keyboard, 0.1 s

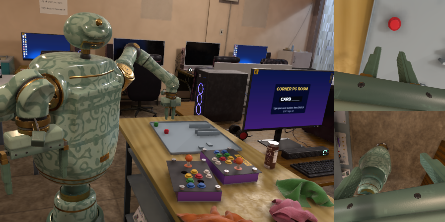R -273 352 595, 1 100 1, -74 1 -68, 110. L 52 500 1641, 0 100 0, 93 0 37, 31. Base. Camera 1463, 2 27 96, 100 -7 0

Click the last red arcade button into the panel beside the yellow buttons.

L> a3 f13 w12 q1
